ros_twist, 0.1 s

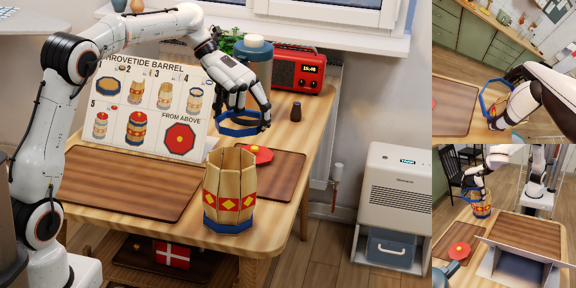R 576 -344 1009, 0 -11 -99, -30 -95 10, 126, tips 21 -7 176, 34 140 178, 9 141 178, -14 62 80, -31 59 72. Base. Camera -979 -695 1772, 85 23 -47, 28 -96 4

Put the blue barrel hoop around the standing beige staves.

twist: {linear: {x: -0.231, y: -0.022, z: 0.006}, angular: {x: 0.07, y: 0.15, z: -0.60}}
gripper: {position: 0.111}
thumb: {thumb_x: 0.000, thumb_y: 0.000, thumb_z: 0.000}
index: {index_x: 0.000, index_y: 0.000, index_z: 0.000}
middle: {middle_x: 0.000, middle_y: 0.000, middle_z: 0.000}
ring: {ring_x: 0.000, ring_y: 0.000, ring_z: 0.000}
little: {little_x: 0.000, little_y: 0.000, little_z: 0.000}
cmd_vel: {linear: {x: 0.000, y: 0.000}, angular: {z: 0.00}}
